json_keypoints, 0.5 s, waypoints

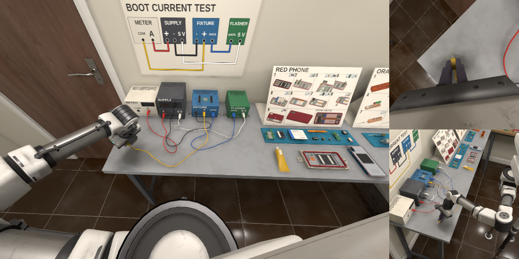R 686 185 76, 31 31 -90, 70 -72 -1, 11. Camera 246 -18 599, 64 -15 -76, -24 -97 0
{"arm": {"points": [648.8, 148.3, 183.5, 675.2, 196.5, 75.7, 696.7, 174.4, 75.5]}}

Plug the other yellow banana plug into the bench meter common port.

{"arm": {"points": [740.4, 169.2, 180.0, 789.8, 190.1, 72.2, 793.6, 170.5, 72.0]}}
